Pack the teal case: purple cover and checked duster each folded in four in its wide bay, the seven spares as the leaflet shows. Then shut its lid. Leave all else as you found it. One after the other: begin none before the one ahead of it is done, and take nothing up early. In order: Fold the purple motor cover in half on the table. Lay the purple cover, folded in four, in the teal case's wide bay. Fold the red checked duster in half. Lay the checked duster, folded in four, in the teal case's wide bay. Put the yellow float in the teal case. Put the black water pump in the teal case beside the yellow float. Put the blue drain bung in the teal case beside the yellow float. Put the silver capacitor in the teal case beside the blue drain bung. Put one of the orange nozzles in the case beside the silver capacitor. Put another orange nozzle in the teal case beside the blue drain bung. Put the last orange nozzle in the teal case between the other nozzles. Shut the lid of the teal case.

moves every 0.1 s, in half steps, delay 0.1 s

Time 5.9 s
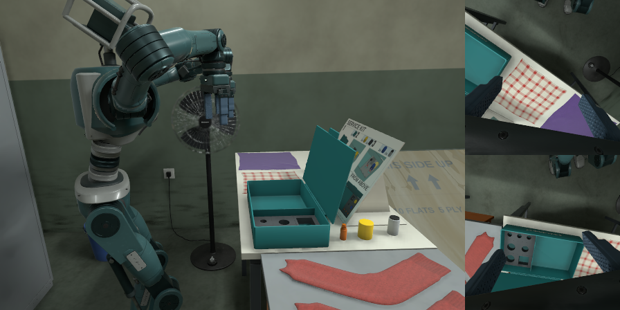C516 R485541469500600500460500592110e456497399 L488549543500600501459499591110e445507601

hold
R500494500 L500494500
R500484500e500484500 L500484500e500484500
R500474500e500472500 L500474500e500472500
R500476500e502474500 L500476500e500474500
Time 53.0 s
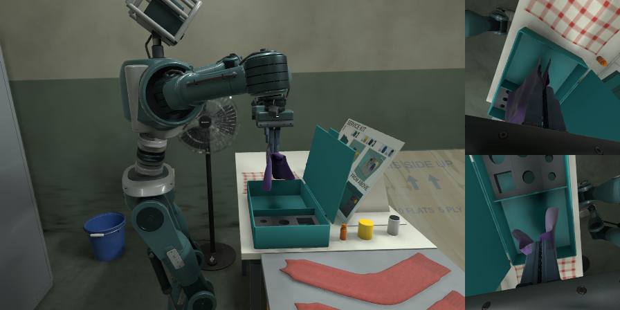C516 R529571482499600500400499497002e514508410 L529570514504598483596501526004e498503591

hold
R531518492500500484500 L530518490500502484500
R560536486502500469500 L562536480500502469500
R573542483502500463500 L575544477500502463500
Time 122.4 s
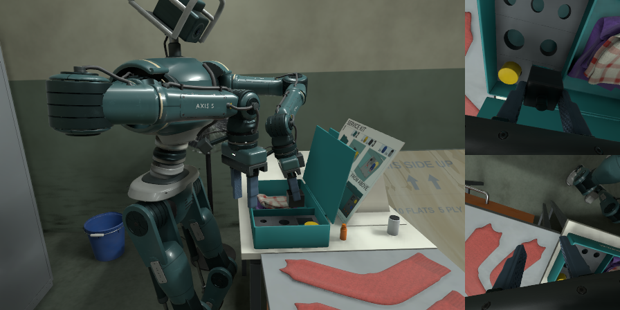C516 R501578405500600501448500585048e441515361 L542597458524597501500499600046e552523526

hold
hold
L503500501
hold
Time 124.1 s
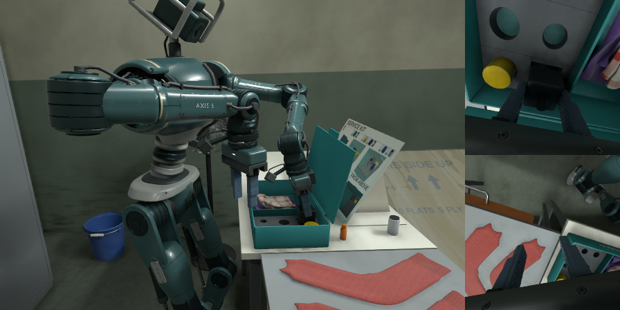C516 R501578405500600501448500585048e441515361 L551611458524597501499499600046e552531527

hold
L500500500
L500502500
L500506500e499498498
L500508500e499500498
L502510499e499502498
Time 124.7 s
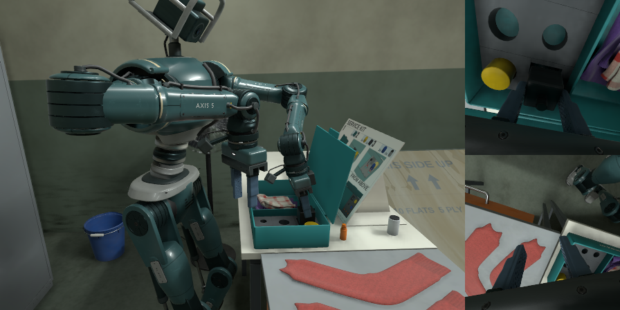C516 R501578405500600501448500585048e441515361 L551611458524597501499499600046e551531526

L500512500e499504496
L500510500
L500510500
L500510500
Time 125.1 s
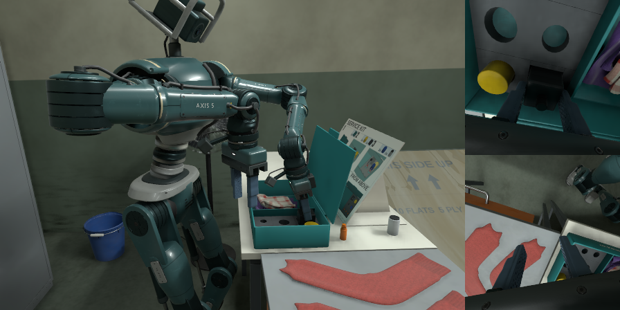C516 R501578405500600501448500585048e441515361 L551614458524597501499499600046e551532526

L499510498
L499508498
L500510500
L500510500
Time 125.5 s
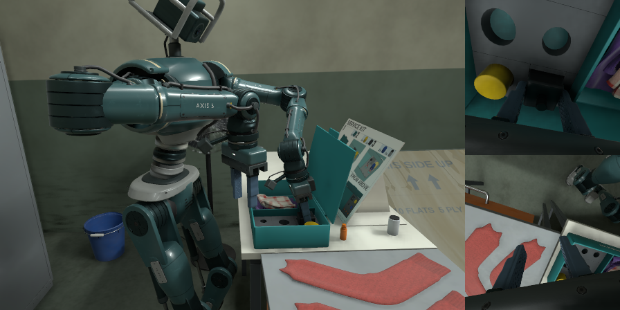C516 R501578405500600501448500585048e441515361 L551616458524597501499499600046e551533525

L500510500
L500510500
L500498500
hold
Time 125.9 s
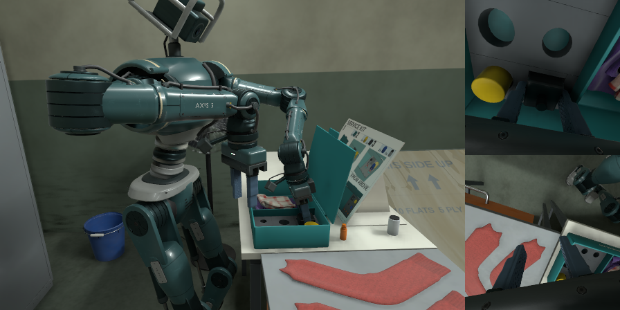C516 R501578405500600501448500585048e441515361 L551617458524597501499499600046e550534525

hold
hold
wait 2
L500500500500500500510
L501500502500500500505
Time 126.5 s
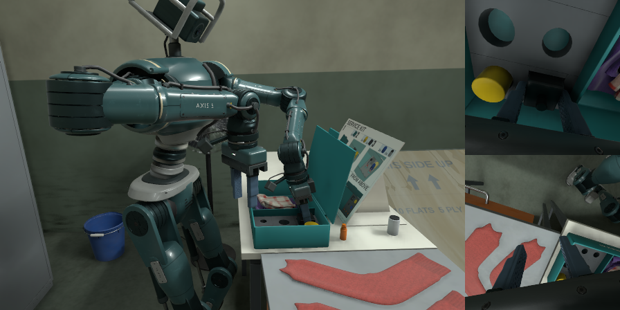C516 R501578405500600501448500585048e441515361 L551617458524597501499499600046e551534525

L499496503
L498466501
L499436503
L499428520500508500500
